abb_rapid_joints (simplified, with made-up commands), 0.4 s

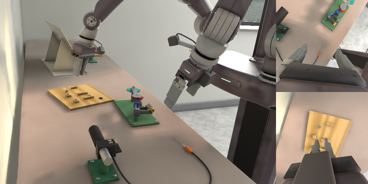R joints 17 40 22 75 -5 29 35, 559 -348 106, 22 -11 -97, -73 -68 -9, 20. L joints 8 -1 37 116 48 36 68, 350 132 171, 8 -42 -90, -90 -43 12, 94. Torso joints 750. Base. Camera 718 709 419, -36 -87 -34, -93 35 7
T_ROB_R: MoveAbsJ [16.6,40.1,22.3,74.5,-5.2,29.3,35.5], v10, fine, tool0;
T_ROB_R: g_MoveTo 20.4;
T_ROB_L: MoveAbsJ [8.0,-0.8,37.4,116.4,47.8,35.7,67.5], v10, fine, tool0;
T_ROB_L: g_MoveTo 94.0;
Set_torso [749.8];
Set_base [0.0,0.0,0.0];

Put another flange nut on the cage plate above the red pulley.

T_ROB_R: MoveAbsJ [16.2,55.3,17.4,59.2,-12.3,32.5,34.7], v200, fine, tool0;
T_ROB_L: MoveAbsJ [8.1,-0.9,37.4,116.6,47.7,35.7,67.5], v10, fine, tool0;
Set_base [0.2,0.0,0.0];
